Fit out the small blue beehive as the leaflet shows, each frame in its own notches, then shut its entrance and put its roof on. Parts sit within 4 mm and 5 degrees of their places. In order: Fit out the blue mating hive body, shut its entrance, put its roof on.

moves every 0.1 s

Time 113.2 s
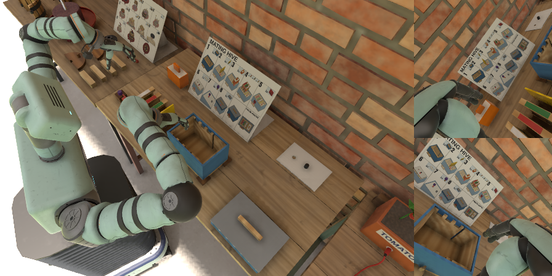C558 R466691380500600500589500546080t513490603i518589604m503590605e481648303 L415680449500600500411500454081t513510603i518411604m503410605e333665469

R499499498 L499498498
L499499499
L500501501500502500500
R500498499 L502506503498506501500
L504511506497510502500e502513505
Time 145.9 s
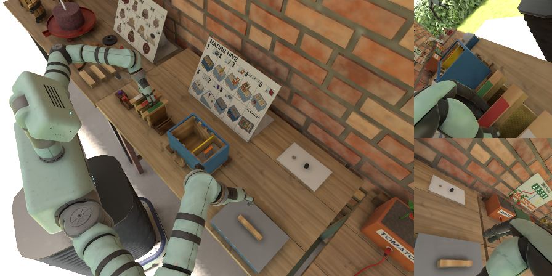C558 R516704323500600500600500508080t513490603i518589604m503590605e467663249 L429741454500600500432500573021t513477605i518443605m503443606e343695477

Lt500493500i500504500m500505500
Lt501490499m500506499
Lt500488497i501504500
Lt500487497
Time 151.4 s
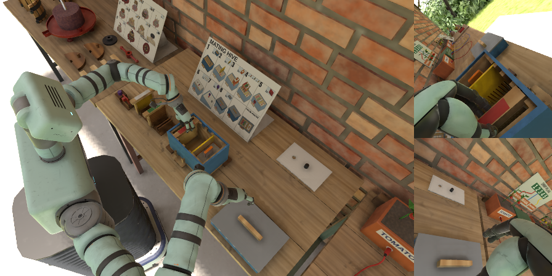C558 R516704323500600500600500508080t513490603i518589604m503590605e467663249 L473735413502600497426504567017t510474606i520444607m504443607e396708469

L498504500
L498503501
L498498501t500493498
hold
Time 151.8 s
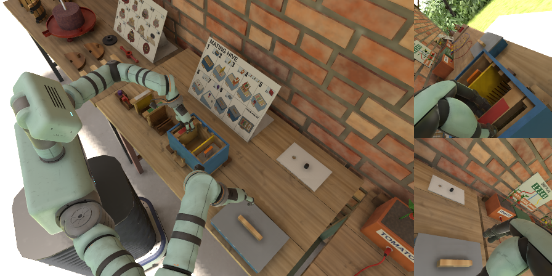C558 R516704322500600500600500508080t513490603i518589604m503590605e467663249 L473735413502600497426503567017t510473606i520444607m504443607e396709469

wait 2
L498498501
Lt500496499
Lt500497499i500504499m500507498
Lt500498500i500501500m500503499
Lt500499500i500499500m500499500
Lt500501500i500498500m500498500
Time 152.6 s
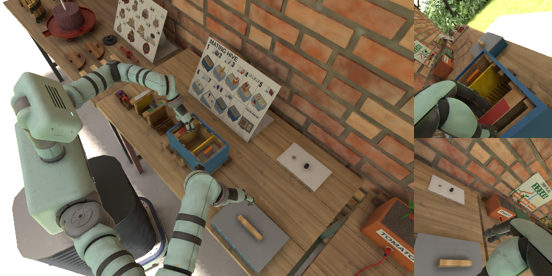C558 R516704322500600500600500508080t513490603i518589604m503590605e467663249 L473735413502600497426503567018t510474606i520444607m503443607e396709469

Lt500502500i500498500m500498500
Lt500504500i500498500m500498500
Lt500507500i500496500m500496500
Lt501509499i499499499m500498499
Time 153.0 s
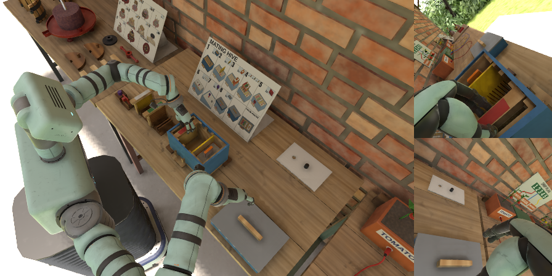C558 R516704322500600500600500508080t513490603i518589604m503590605e467663249 L473735413502600497426503567022t511474605i520440607m503439607e396709469

Lt502509499i498501499m500501499
Lt502508499i498503499m500504499
Lt503508499m500504499
L497490502t503508500
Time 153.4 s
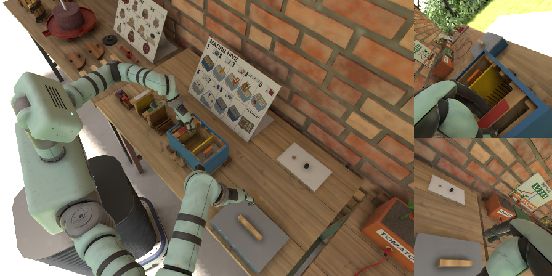C558 R516704322500600500600500508080t513490603i518589604m503590605e467663249 L474735413502600497426503567022t512477603i518443606m503442606e396709469

L496480502t503508501
L495475503
L493474505500501500500t499498501
L484480514501502500500t499496501
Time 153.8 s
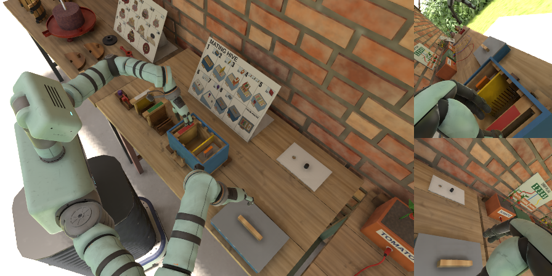C558 R516704323500600500600500508080t513490603i518589604m503590605e467663249 L471724416502600497426503568027t514482604i518443606m503443605e396702470

L474490524501502500500t499495501
L466497531500502501500t499497500
L461501535500502501500
L460504536501502501500
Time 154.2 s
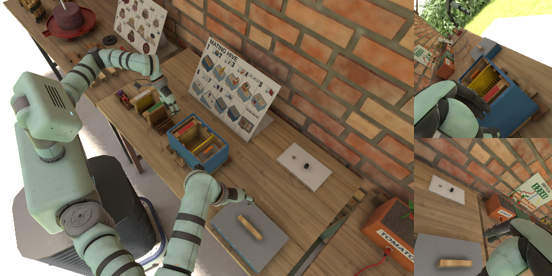C558 R516704323500600500600500508080t513490603i518589604m503590605e467663249 L456724429502600498428503570023t513478605i518443606m503443605e379699477

L461505535501503502500
L464506533501503502500
L467508530501502501500
L474512522501502501500e471500499
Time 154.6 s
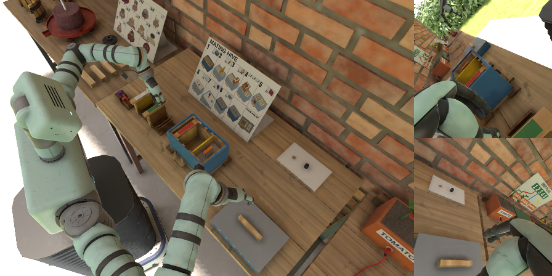C558 R516704323500600500600500508080t513490603i518589604m503590605e467663249 L441727443501600500431501572023t513478605i518443606m503443605e358696479

L483515514
L491511508
hold
L499500500500500501500
